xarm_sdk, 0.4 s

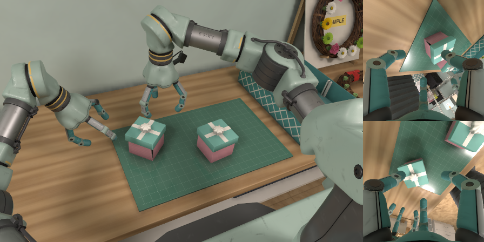R 586 -47 996, 1 -2 -100, -100 5 -1, 83, tips 0 -50 147, 43 25 147, -43 25 146. L 589 127 947, 0 -54 -84, 86 -43 27, 83, tips 0 50 147, 43 -25 146, -43 -25 147. Base. Camera -19 199 1540, 65 -34 -68, -41 -91 7
right.set_servo_cartesian([586.1, -46.6, 995.5, -179.4, -0.9, -92.8])
right.set_gripper_position(498)
right.move_thumb(0.0, -49.9, 146.6)
right.move_index(42.8, 24.7, 146.8)
right.move_middle(-42.8, 24.8, 146.4)
left.set_servo_cartesian([588.6, 127.2, 947.1, 162.5, 27.8, 55.3])
left.set_gripper_position(499)
left.move_thumb(0.0, 49.5, 146.8)
left.move_index(43.3, -24.7, 146.5)
left.move_middle(-43.0, -25.1, 147.0)
base.move(0.0, 0.0, 0.0)

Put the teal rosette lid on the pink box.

right.set_servo_cartesian([573.7, -70.3, 1026.0, -179.9, -0.8, -92.8])
right.set_gripper_position(500)
right.move_thumb(0.0, -49.7, 146.5)
right.move_index(43.1, 25.0, 146.8)
right.move_middle(-42.9, 24.7, 146.2)
left.set_servo_cartesian([588.4, 127.1, 947.1, 162.5, 27.7, 55.3])
left.set_gripper_position(503)
left.move_thumb(0.0, 49.1, 146.1)
left.move_index(43.6, -24.8, 146.5)
left.move_middle(-42.5, -25.0, 146.6)
